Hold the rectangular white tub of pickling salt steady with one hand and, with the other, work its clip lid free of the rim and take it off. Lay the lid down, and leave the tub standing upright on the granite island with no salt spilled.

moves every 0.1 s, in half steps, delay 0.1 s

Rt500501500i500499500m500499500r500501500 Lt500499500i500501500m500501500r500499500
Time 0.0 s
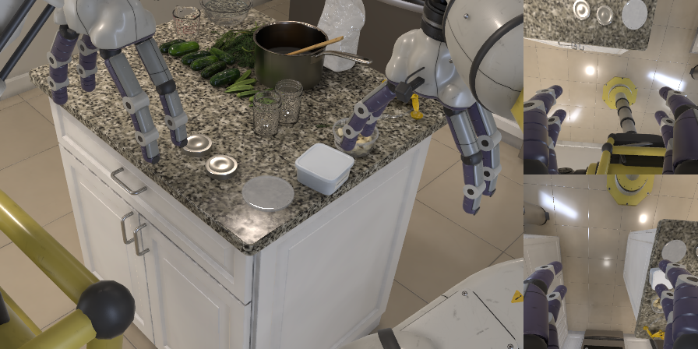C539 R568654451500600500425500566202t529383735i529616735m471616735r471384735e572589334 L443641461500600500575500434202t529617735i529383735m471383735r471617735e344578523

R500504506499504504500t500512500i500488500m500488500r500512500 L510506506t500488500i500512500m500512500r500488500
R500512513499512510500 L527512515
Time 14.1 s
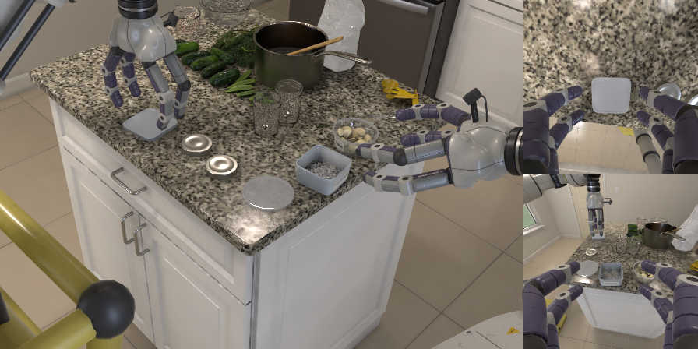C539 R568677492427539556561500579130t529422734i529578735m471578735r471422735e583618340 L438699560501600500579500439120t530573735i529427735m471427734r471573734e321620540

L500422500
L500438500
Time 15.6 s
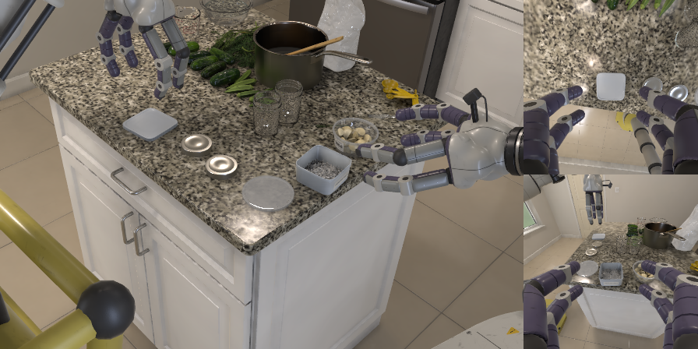C539 R568677492427539556561500579130t529422734i529578735m471578735r471422735e583618340 L438681560500600500579500439120t530573735i529427735m471427735r471573734e323613539

done
